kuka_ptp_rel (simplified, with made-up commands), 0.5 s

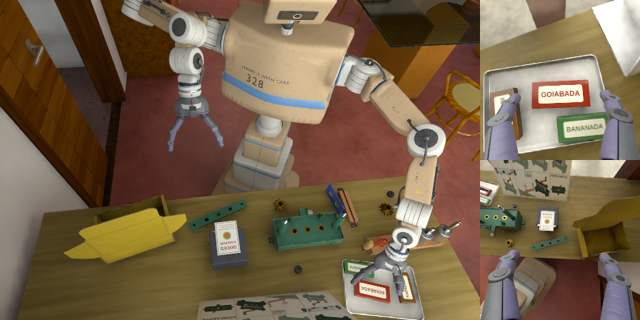R joints 133 25 -102 103 -68 17 -126, 457 -123 361, 41 23 -88, 50 -87 0, 126, tips 0 -74 146, 0 74 147. L joints 93 50 -130 59 -32 8 -151, 546 545 52, 45 7 -89, 15 -99 0, 126, tips 0 74 146, 0 -73 147. Torso joints 533. Base. Camera 907 153 1047, -54 -17 -82, -36 93 5

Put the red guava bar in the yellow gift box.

L: PTP_REL {A1 -2.63, A2 -1.42, A3 0.23, A4 -2.86, A5 1.74, A6 0.90, A7 0.19}
